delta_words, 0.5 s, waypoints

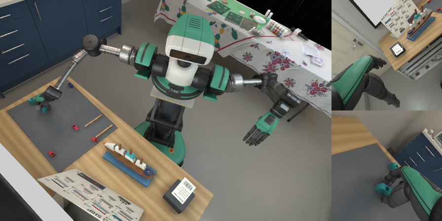R -538 1115 714, 0 100 0, -92 0 39, 27, tips 15 25 125, 24 68 126, 6 67 125, -10 40 66, -21 39 60. L 557 783 471, 1 100 0, 70 -1 72, 96, tips 15 12 123, 21 -106 124, 4 -106 125, -13 -107 122, -28 -104 102. Base. Camera 1146, 14 81 57, 98 -17 0

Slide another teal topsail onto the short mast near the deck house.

R down 2 tipaway 0 close 11t500506500i500493500m500495500r500500500l499500500 L right 0 B500500500
